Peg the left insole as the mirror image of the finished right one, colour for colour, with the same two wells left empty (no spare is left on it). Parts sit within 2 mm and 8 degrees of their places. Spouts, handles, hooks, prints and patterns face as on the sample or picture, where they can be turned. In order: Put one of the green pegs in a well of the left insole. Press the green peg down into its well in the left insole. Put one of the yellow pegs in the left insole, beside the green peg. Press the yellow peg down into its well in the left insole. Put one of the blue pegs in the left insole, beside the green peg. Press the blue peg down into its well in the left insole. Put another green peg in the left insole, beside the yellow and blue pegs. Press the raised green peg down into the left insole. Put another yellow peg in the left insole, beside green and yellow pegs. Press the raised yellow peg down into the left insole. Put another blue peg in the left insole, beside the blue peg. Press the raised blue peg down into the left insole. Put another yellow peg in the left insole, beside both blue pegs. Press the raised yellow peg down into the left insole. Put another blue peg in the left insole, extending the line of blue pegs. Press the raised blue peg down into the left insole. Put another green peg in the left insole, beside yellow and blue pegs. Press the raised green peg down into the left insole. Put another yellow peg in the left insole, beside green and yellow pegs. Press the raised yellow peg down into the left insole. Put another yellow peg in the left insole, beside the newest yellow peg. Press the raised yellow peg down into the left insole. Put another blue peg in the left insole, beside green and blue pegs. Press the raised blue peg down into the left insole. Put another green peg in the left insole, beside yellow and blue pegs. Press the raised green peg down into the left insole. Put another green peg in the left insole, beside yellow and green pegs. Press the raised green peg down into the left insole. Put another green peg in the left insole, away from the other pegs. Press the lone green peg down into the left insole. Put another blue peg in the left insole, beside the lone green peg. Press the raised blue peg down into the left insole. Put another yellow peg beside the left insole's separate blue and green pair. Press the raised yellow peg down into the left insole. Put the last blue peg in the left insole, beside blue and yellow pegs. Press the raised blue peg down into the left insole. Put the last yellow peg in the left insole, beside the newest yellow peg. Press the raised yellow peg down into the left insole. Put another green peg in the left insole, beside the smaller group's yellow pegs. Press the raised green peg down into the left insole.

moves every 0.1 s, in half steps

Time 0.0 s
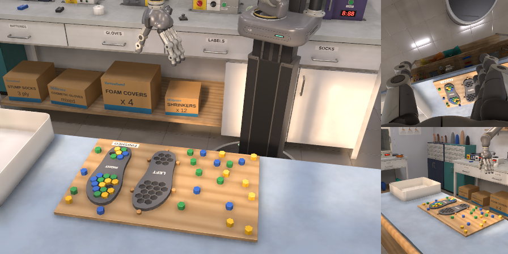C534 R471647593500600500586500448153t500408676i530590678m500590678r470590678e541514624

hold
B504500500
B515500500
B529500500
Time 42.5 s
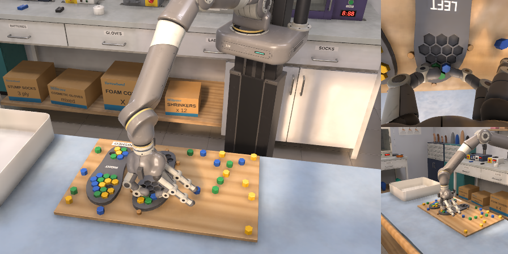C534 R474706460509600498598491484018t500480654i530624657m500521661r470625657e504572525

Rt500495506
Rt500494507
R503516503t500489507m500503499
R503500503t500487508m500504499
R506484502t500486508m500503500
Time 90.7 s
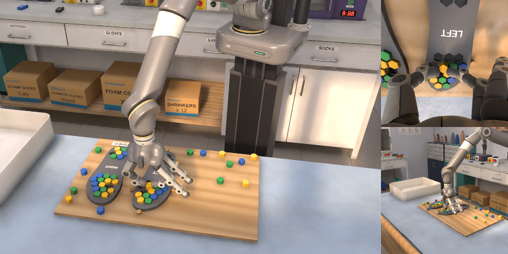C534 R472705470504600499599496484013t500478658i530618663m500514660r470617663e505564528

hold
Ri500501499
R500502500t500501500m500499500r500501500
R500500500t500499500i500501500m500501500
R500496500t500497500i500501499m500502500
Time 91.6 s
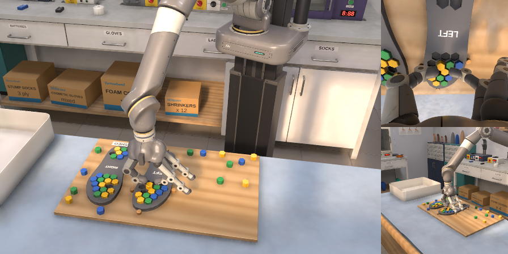C534 R474702470507600499599493484022t500475658i530621660m500520660r470618663e505562529

R522504499500502494500r500505496
R515506499500502496500i500503497r500505496
R508514501500500496500r500505496
R502522501r500504496
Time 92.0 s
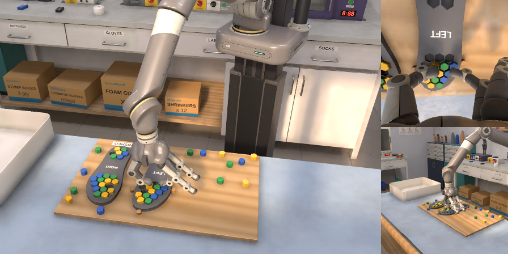C534 R477704470510599498598490484021t500477657i530622660m500521660r470623659e504563530

R499528502i500504496
R499528502500500500500e501518492
R499522502
Rt500497505
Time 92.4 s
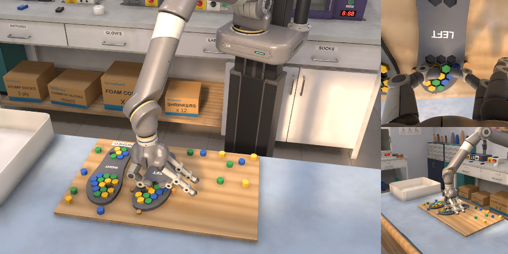C534 R476706470509600498598491484018t500480654i530622660m500521660r470624657e504565529

Rt500496505
Rt500495506
R504516501t500490506m500504500
R504500501t500489507
R506484502t500487507m500505500
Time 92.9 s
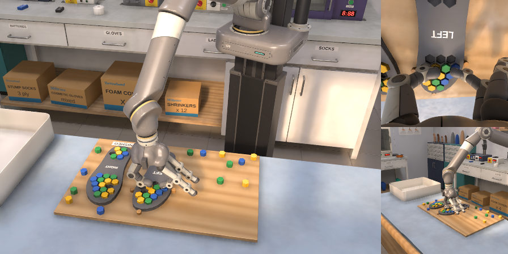C534 R477706470509600498598490484023t500478656i530622660m500523660r470624657e504564529

R519478505t500488506m500502500
R543478505501498498500t500495502m500500501
R572486507t500502498m500499500
R595496510500498500500t500505497
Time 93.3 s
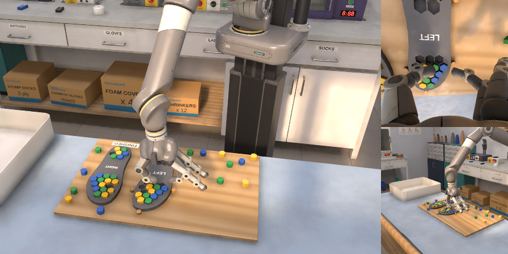C534 R486702471510599499598490485034t500468661i530622660m500525660r470624657e508558529

R604500513500496500500t500505497
R606498514
R605500511500498500500
R605500511500498500500e556476487
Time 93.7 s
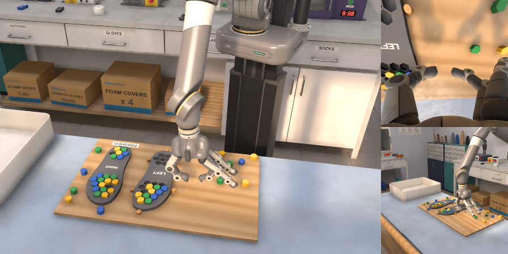C534 R509702474510600498599490487029t500473658i530622660m500525660r470624657e519551527

R606500514501498498500e558478487
R604500513501496498500
R602500512
R600500512500498500500
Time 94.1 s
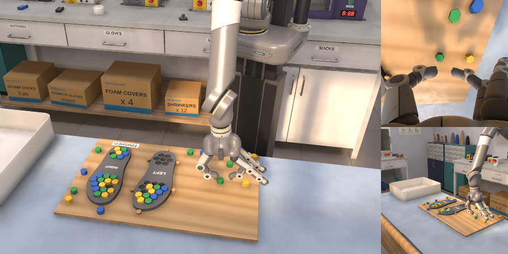C534 R533702476510599499599490489029t500473658i530622660m500525660r470624657e532546524

R580506508500498500500
R555510506500496500500
R532512506
R518510504
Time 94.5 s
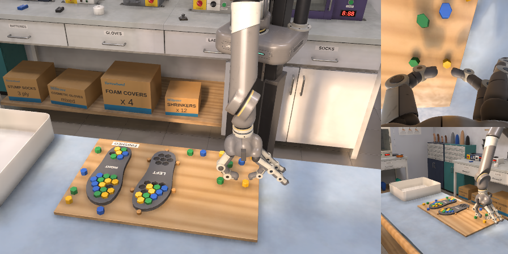C534 R546703478510600499599490491029t500473658i530622660m500525660r470624657e540546522

R508504501
hold
hold
R500500500
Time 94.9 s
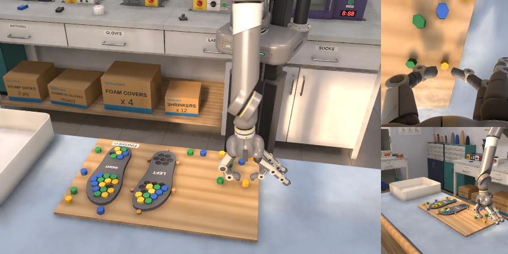C534 R547704478510599499599490491029t500473658i530622660m500525660r470624657e541546522

R500502500t500503500i500503497m500496500
R502510501m500495500
R504516500t500504500m500495500
R504516500t500504500m500495500
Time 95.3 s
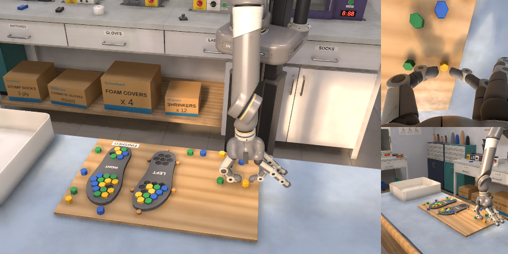C534 R548706478510599499599490491022t500476658i530621660m500520660r470624657e541548521

R502512501t500504500m500495500
R499508502m500495500
Rt500504500m500495500
Rt500504500m500495500
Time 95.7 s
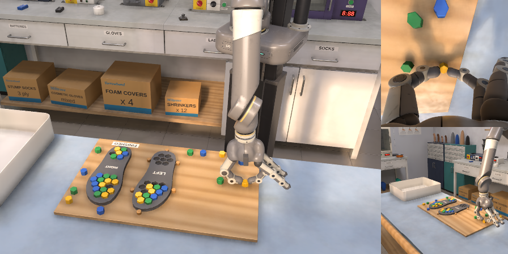C534 R548708478510599499599490491014t500479659i530621661m500515660r470624657e540549520

R500498500t500500499m500499499
R500498500i500502498m500498498r500496503
R500496500i500500499r500495505
R500490500t500502499i500499500m500497499r500495504
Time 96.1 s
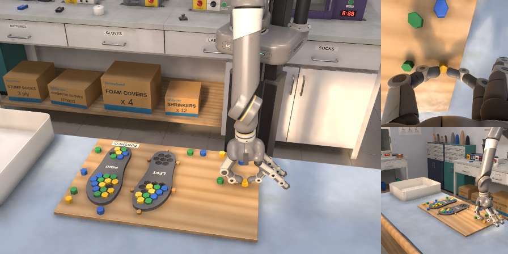C534 R548707478510599499599490491013t500478658i530618663m500514659r470622660e540549520

R497482501r500495504
R494474500r500498501
R485470499
R465474498i500505496
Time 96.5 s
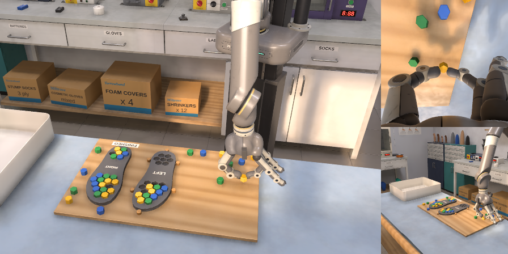C534 R545701478510599499599490491013t500479658i530614666m500515660r470614666e540545523

R440482495501502503500
R417492493
R407498491e455510507
R400500493500502500500
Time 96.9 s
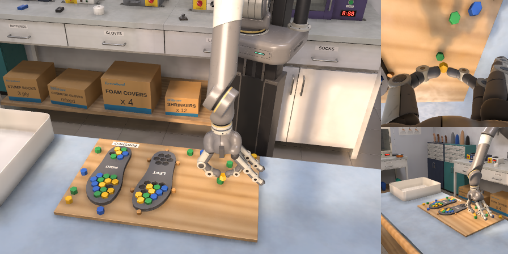C534 R527700476509600499599491490013t500479658i530617664m500515660r470614666e532545525

R402500494499504502500
R402500494
R403500492501502503500
R401500491501502503500
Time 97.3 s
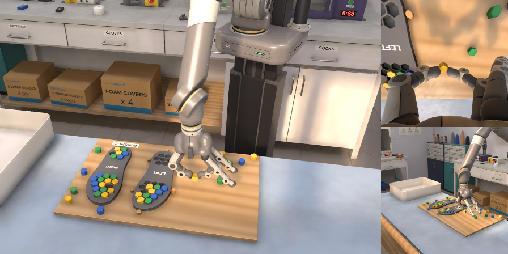C534 R505700475508600500599492487013t500479658i530617664m500515660r470614666e520549528

R403500492499502504500
R403500492499502504500
R403500492499504502500
R403502492e463532503
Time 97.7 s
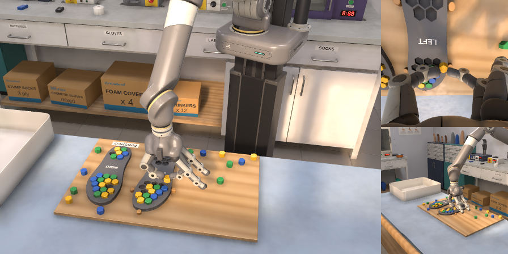C534 R483700473506600499599493486013t500479658i530617664m500515660r470614666e510554530

R405500492499502502500e468534501
R424500493500502504500e473528503
R448502498e480522503
R467502498499502502500e489514500
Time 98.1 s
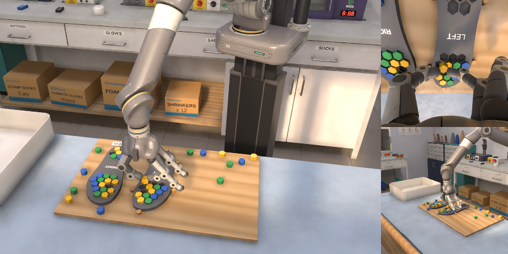C534 R468700472505600500599495484013t500479658i530617664m500515660r470614666e504561530

R479504499
R490506498
R496508499
R498506499
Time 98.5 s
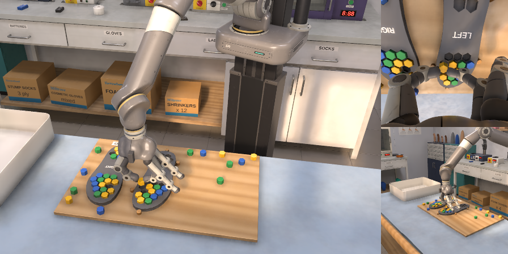C534 R466702472505600499599495484013t500479658i530617664m500515660r470614666e503563530

hold
hold
hold
R503504499
R503508499
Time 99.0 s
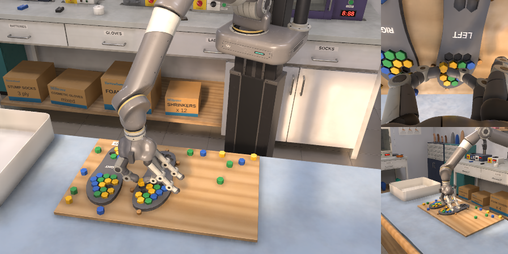C534 R466702472505600499599495484013t500479658i530617664m500515660r470614666e503563530

R503512499
R501512498
R500512500
R500512500
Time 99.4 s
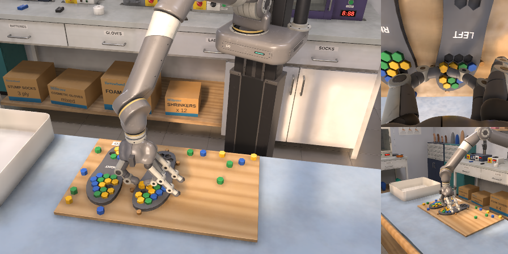C534 R466705472505600499599495484013t500479658i530617664m500515660r470614666e503565529

hold
hold
hold
Rt500501500i500501499m500498499r500503498
R500500500t500501500i500501500m500499500r500501500
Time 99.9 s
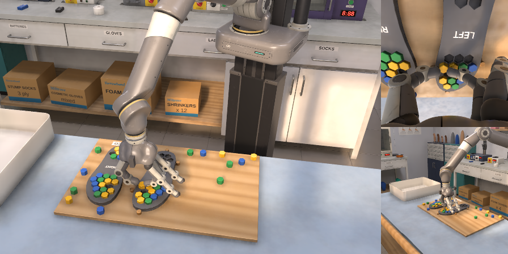C534 R466705471505600499599495484013t500479658i530616664m500515660r470614666e502566529

R500498500t500498500m500502500
R500496500t500497500i500501499m500503500
R502490501t500496500i500501499m500506500r500499501
R504484500499500497500t500498500i500504497r500506496
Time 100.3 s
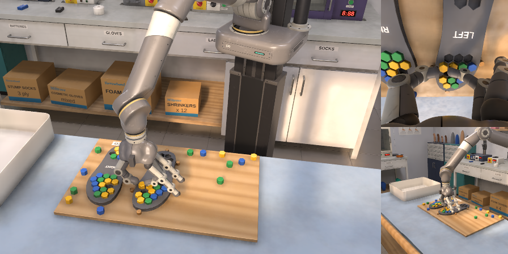C534 R466704472505600499599495484018t500477658i530617664m500517660r470614666e503565529

R513488499500500494500i500506495r500508494
R522496498500500494500t500501500i500506495r500507494
R522504498500500494500i500504496r500506495
R517506500500500496500r500504496
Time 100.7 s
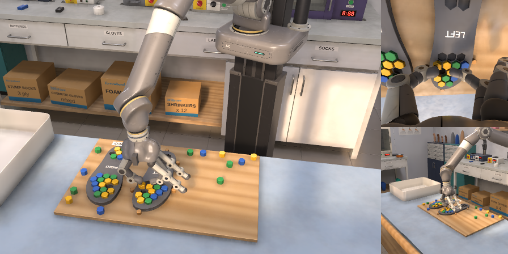C534 R470703471509600499598491484021t500476658i530621660m500521660r470621660e502564530

R508512501499500497500i500504496r500503497
R503518499
R500526500i500503497
R499530502t500499501
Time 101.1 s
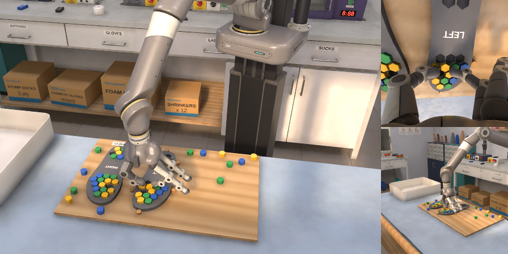C534 R471706471510600498598490484019t500479656i530620661m500521660r470624657e501566530

R501524503
Rt500496505i500503497
Rt500495505
Rt500494506i500503497
R504516501t500489506i500506494m500504500
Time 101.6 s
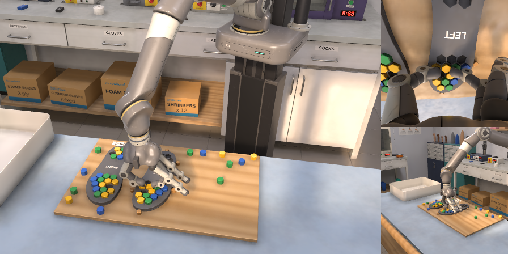C534 R470706471509600498598491484018t500480654i530618663m500521660r470624657e501567530

R504500501t500488507
R499484502t500487508m500505501
R479478509499508497500t500488506m500502500
R460478515499516497500t500496502
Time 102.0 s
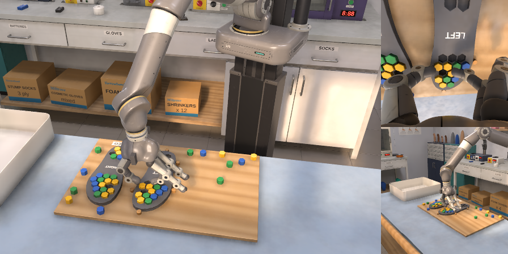C534 R468703472510599498597490480035t500468661i530619662m500525660r470624657e501564531

R431486524499518497500t500503498m500499500
R410496529501516498500t500505497
R400502533501516498500t500505497
R402502534499518497500
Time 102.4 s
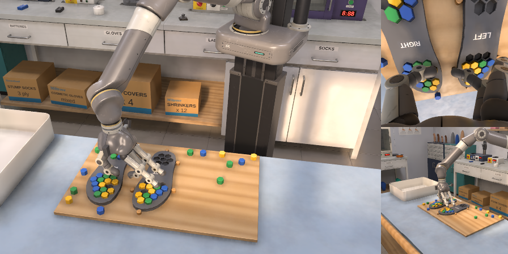C534 R448702479511599496594488467030t500472659i530619662m500525660r470624657e493568537

R402500534498518499500
R402498534498518499500
R402500534500518500500
R405502531500516500500
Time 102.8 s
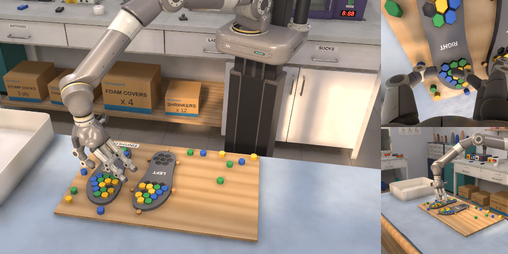C534 R426702486512599494588487455029t500473658i530619662m500524660r470624657e484578543

R427506524498516499500
R448512519498518499500
R468512512500514500500
R482510504
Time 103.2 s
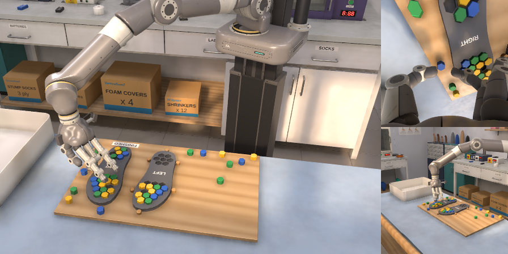C534 R416704490512599492582486445029t500473658i530619662m500524660r470624657e479588546

R491504501499502502500
hold
hold
hold
